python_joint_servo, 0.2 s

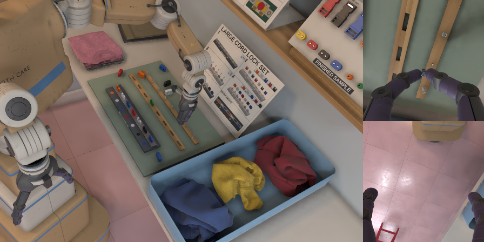R joints 121 12 -102 92 -84 29 79, 388 -130 350, 0 0 -100, 0 100 0, 126, tips 0 -74 146, 0 74 147. L joints 80 64 -109 79 -61 1 15, 349 517 73, 0 0 -100, 1 100 0, 4, tips 0 11 146, 0 -10 147. Torso joints 559. Base. Camera 812 -316 1153, -33 57 -75, 77 63 14
right.servo_j([2.108, 0.201, -1.780, 1.601, -1.460, 0.511, 1.374])
right.gripper.move(0.126)
right.move_thumb(0.000, -0.074, 0.146)
right.move_index(0.000, 0.074, 0.147)
left.servo_j([1.398, 1.124, -1.902, 1.376, -1.062, 0.010, 0.259])
left.gripper.move(0.004)
left.move_thumb(0.000, 0.011, 0.146)
left.move_index(0.000, -0.010, 0.147)
torso.move(0.559)
base.move(0.000, 0.000, 0.000)

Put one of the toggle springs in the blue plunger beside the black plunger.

right.servo_j([2.108, 0.201, -1.781, 1.600, -1.460, 0.511, 1.373])
left.servo_j([1.421, 1.144, -1.881, 1.597, -1.116, -0.080, 0.299])
left.gripper.move(0.000)
left.move_thumb(0.000, 0.010, 0.146)
left.move_index(0.000, -0.008, 0.146)
